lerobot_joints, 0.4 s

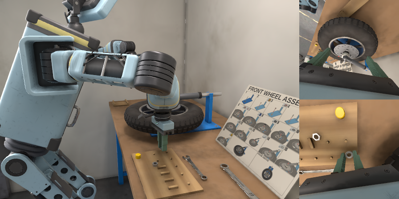R joints 115 45 -117 117 77 -66 65, 418 -210 38, 0 0 -100, -15 99 0, 23. L joints 112 71 -76 130 97 -68 -2, 427 218 260, 24 -44 -86, 88 48 0, 110. Torso joints 419. Base. Camera 158 -994 449, 25 94 -25, 97 -26 -2
{"right_j1.pos": 115.0, "right_j2.pos": 45.3, "right_j3.pos": -116.7, "right_j4.pos": 116.5, "right_j5.pos": 76.9, "right_j6.pos": -66.1, "right_j7.pos": 65.4, "right_grip.pos": 21, "left_j1.pos": 111.6, "left_j2.pos": 70.9, "left_j3.pos": -76.1, "left_j4.pos": 130.2, "left_j5.pos": 96.7, "left_j6.pos": -68.2, "left_j7.pos": -1.6, "left_grip.pos": 100, "t1.pos": 418.7, "forward.pos": 0.0, "left.pos": 0.0, "turn_left.pos": 0.0}

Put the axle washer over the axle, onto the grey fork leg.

{"right_j1.pos": 122.5, "right_j2.pos": 39.4, "right_j3.pos": -111.3, "right_j4.pos": 115.9, "right_j5.pos": 87.6, "right_j6.pos": -72.5, "right_j7.pos": 67.2, "right_grip.pos": 18, "left_j1.pos": 111.6, "left_j2.pos": 70.9, "left_j3.pos": -76.1, "left_j4.pos": 130.2, "left_j5.pos": 96.6, "left_j6.pos": -68.2, "left_j7.pos": -1.6, "left_grip.pos": 100, "t1.pos": 418.7, "forward.pos": -0.1, "left.pos": -0.1, "turn_left.pos": 0.0}
